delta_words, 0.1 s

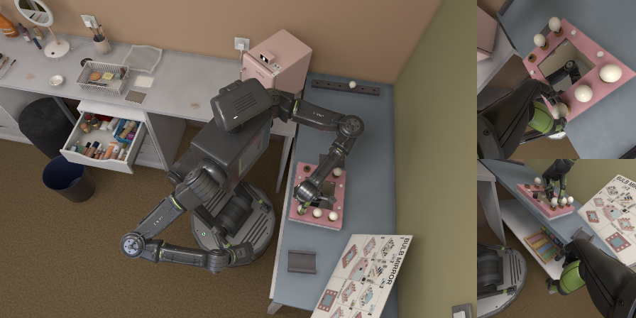R 15 1376 358, -3 96 27, 97 -3 22, 26, tips 15 18 124, 15 75 126, 6 43 74, -10 40 66, -21 39 59. L 274 1354 526, -10 93 -34, -28 -36 -89, 33, tips 15 -21 124, 24 -68 125, 6 -70 125, -10 -43 56, -22 -42 51. Base. Camera 1441, 0 87 49, 100 0 0

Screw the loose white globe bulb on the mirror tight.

R right 0 close 1t500500500i500500500m500500500r500500500l499500500 L left 3 away 1 ccw 23 open 11t500505500i500491500m500494500r500500503l500502503 B500500500
